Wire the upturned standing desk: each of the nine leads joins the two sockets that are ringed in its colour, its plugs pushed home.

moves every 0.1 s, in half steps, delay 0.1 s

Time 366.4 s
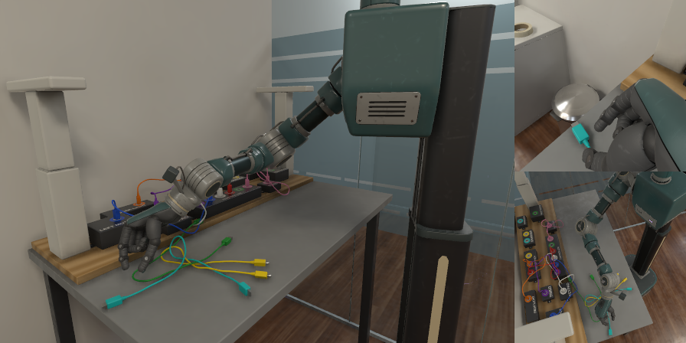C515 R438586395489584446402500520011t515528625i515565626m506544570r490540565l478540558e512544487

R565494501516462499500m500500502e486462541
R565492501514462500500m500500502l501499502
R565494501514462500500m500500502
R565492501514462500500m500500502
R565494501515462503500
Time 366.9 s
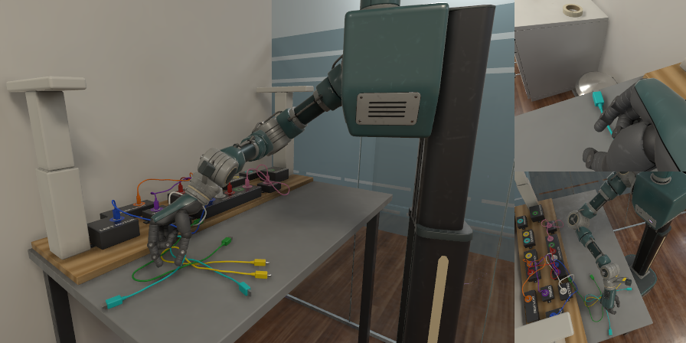C515 R454585396505590456401500489011t515528625i515565626m506543573r490540566l479539559e510535497

R566494500514462505500e487462522
R566494500514462505500
R566494500514462505500
R568494501513462506500
R568494501514462507500
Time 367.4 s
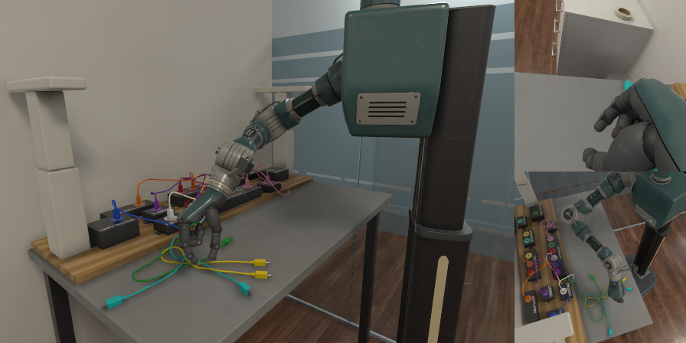C515 R473584398514595473412500453011t515528625i515565626m507543574r490540566l479539560e508527503

R568494501513462509500
R569494499511462508500
R569494499510462510500e488470504
R568494501509462511500
R570494500509462511500
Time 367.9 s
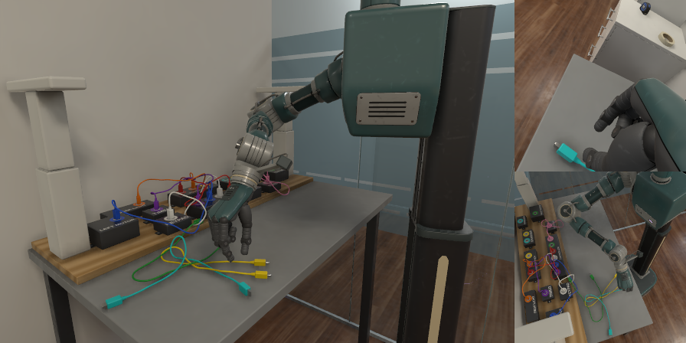C515 R491582399513598488433500426011t515528625i515565626m507543574r490540566l479539560e506520505

R569494502509464511500
R566494500508464513500
R560500501506466512500
R548518501504474508500
R532534500502484504500e502510494
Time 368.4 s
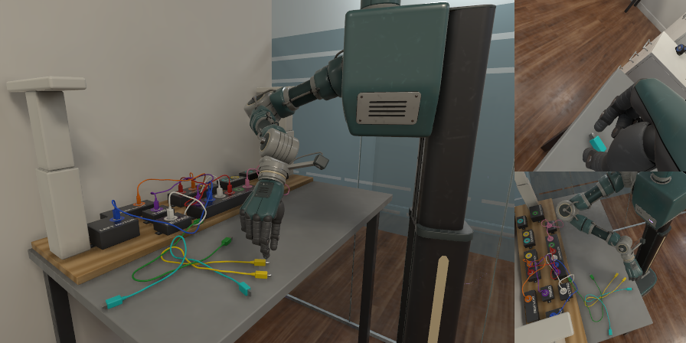C515 R508581401504600498460500408011t515528625i515565626m507543574r490540566l479539560e504517504

R516540499502492501500
R506536499
R502522497
R501510498
hold
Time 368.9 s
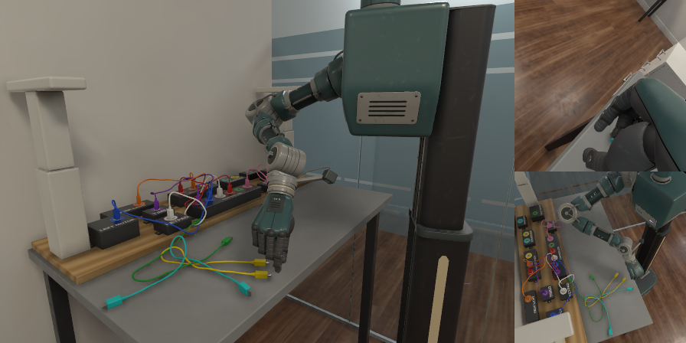C515 R512589401502600499467500406011t515528625i515565626m507543574r490540566l479539560e505521503

R501500498
hold
hold
R499498497
hold
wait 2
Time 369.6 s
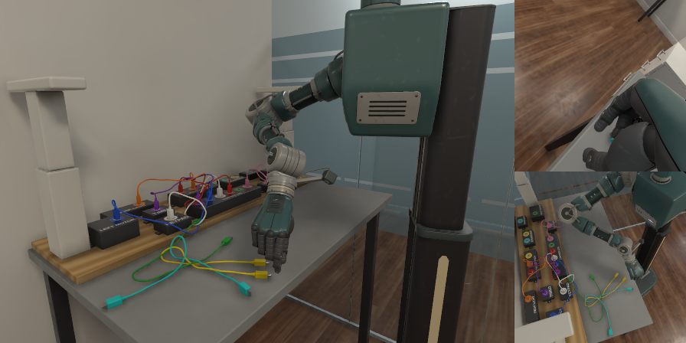C515 R512589401502600499467500406011t515528625i515565626m507543574r490540566l479539560e505521503

B504499500
B513495500
B525490500
B532487500
B529489500
B516494500
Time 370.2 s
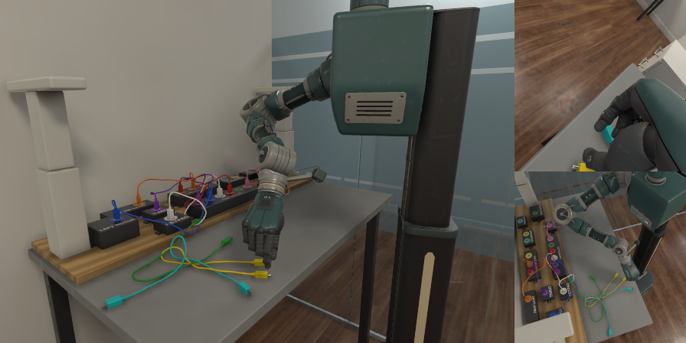C515 R505589406502600499467500406011t515528625i515565626m507543574r490540566l479539560e498520509

hold
hold
hold
hold
hold
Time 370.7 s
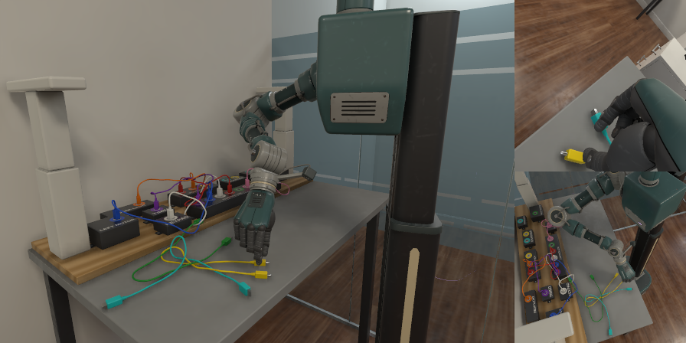C515 R502589408502600499467500406011t515528625i515565626m507543574r490540566l479539560e495521511

hold
hold
hold
hold
hold
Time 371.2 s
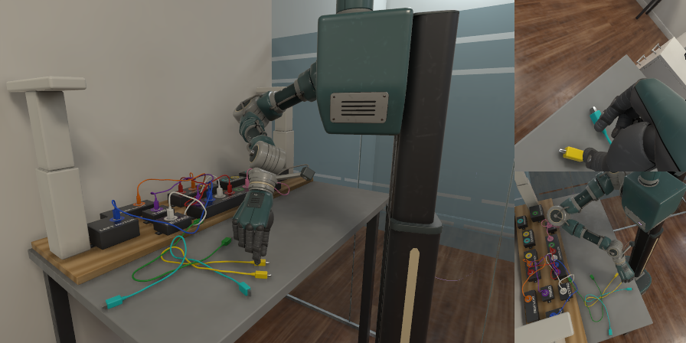C515 R501589409502600499467500406011t515528625i515565626m507543574r490540566l479539560e495520511

R498510503498494489500
R494522505496488478500
R490526508495484472500
R491524506493484471500e463434477
R492518504494488477500
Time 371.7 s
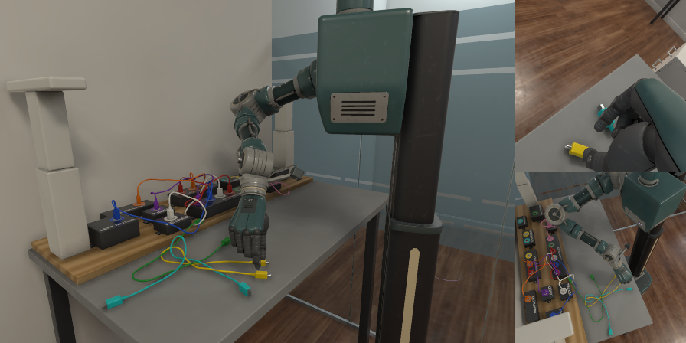C515 R501593410515599498474502403011t515528625i515565626m507543574r490540566l479539560e491514510

R494516505496490481500e467446460
R497514505497490483500e475460466
R492516504497492483500e491492484
R494518501496492481500e513540506
R500520500495490479500e530572523
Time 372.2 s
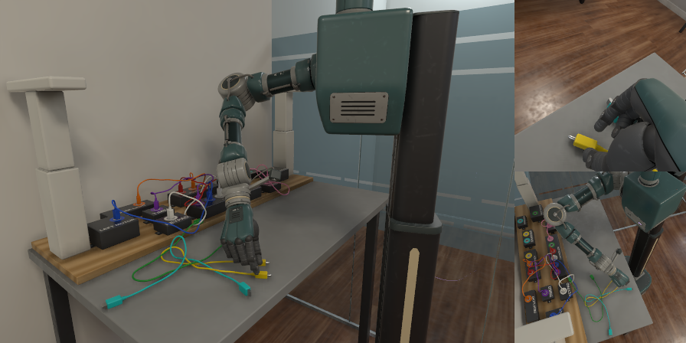C515 R499597412533594496483501401011t515528625i515565626m507543574r490540566l479539560e484503503

R506522499496492485500e531570522
R504522498e522548510
R502516497
Rt499500500
R503508499i500501500
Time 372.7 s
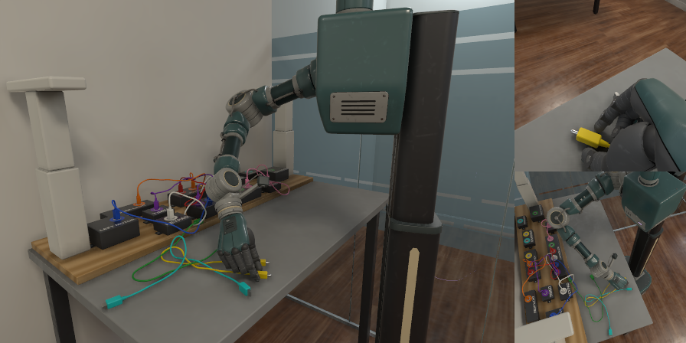C515 R499601412542591495488500401011t516528625i515565625m507543574r490540566l479539560e489515506

hold
hold
R504506501t497501499
R503504499e509512508
Rt496501499i499501500e509512508
R503502499t497500500
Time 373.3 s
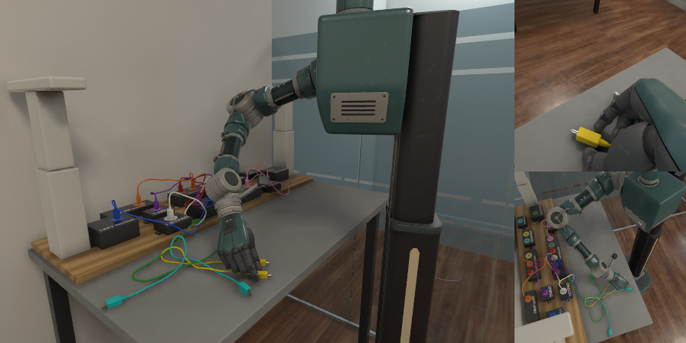C515 R499601412542591495488500401011t516528624i515565625m506543574r490540566l479539560e490516506

Rt497500500
hold
Rt499501500i500498500
Rt500503500i501496500
Ri501495500
Rt500504500i501495500
Ri500496500
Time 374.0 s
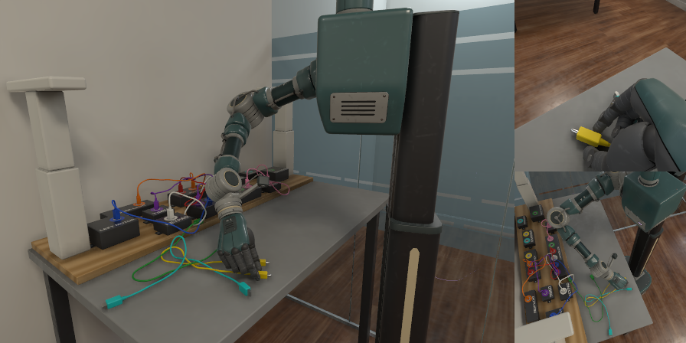C515 R499601412542591495488500401007t516530624i516562625m506543574r490540566l479539560e490516507

Rt499504500i500495500
Rt499504500i500495500
Rt499505500
Rt500504499i501496499l500500499
R504504498t500509497i502492497m500500497r500500498l500501498
Rt500514495i502487494r500500497l501500497
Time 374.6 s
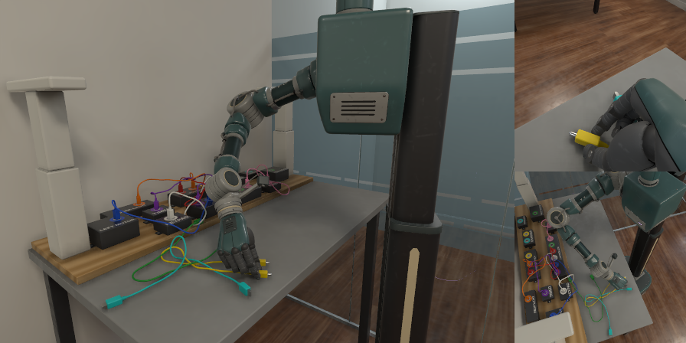C515 R499601412542591495488500401003t516532625i516557626m506543574r490540566l479539560e490516507

Rm500500497l501500497
R502500497i502487495m500500497r499500497
R502492497500504500500t500514496m500500497r499500497l500500498
R501480496500510500500m500500497r500500497l500500498
R497468493500518500500t501510497i502491497m500500497r500501497l500500498e496474512
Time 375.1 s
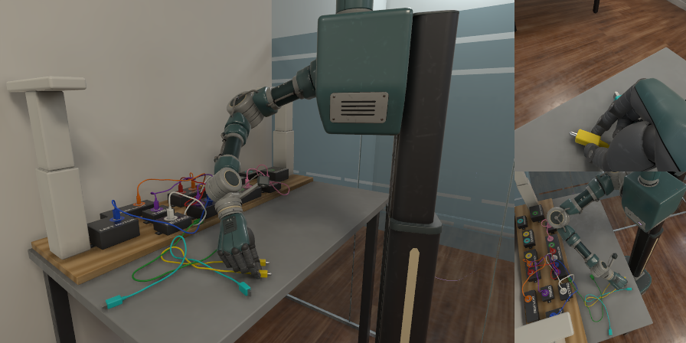C515 R499601412542590495488500401001t516533624i516556625m507544569r490540561l479539556e490516507

R494462488500522500500t500506498i501494498m500500497r500501497l500501498e498474513
R483460469500528500500m500500497e494482501
R472462449500534500500m500501498r500501499l500501499e496500492
R464474436499536502500e503530485
R461486437500536500500
